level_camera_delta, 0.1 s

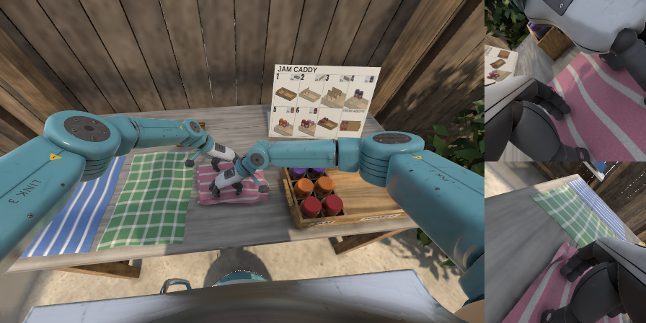R -53 576 290, -2 100 -1, -100 -2 -8, 55, tips 15 12 124, 21 82 125, 4 82 125. L -62 576 397, 2 100 0, -100 2 -9, 55, tips 15 -12 124, 21 -82 125, 4 -82 125. Base. Camera 1394, 0 80 60, 100 0 0

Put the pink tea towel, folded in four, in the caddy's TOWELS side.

R500503500500500500501t500499500i500501500m500500500 L500503500500500500501t500500500i500500500m500500500
